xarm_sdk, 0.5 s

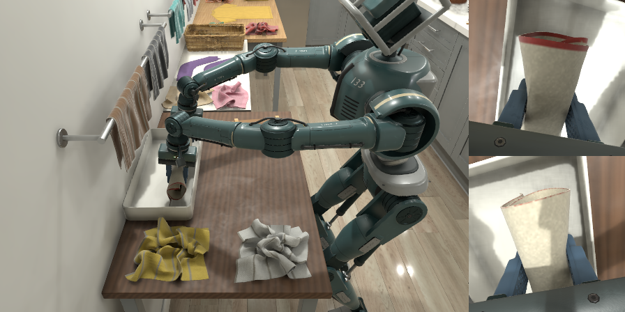R 653 -113 79, 13 0 -99, -99 0 -13, 39. L 655 120 79, 13 1 -99, 99 0 13, 38. Base. Camera 457 972 819, 1 -80 -61, -100 0 -2
right.set_servo_cartesian([652.9, -112.9, 79.3, -172.5, 0.1, -90.0])
right.set_gripper_position(300)
left.set_servo_cartesian([655.0, 120.3, 78.9, 172.6, -0.8, 90.0])
left.set_gripper_position(293)
base.move(0.0, 0.0, 0.0)

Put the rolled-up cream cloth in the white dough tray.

right.set_servo_cartesian([670.2, -115.1, 59.0, -168.2, -0.1, -90.0])
right.set_gripper_position(253)
left.set_servo_cartesian([672.1, 121.3, 59.8, 168.8, -0.7, 90.1])
left.set_gripper_position(247)
base.move(-0.2, -0.2, 0.0)
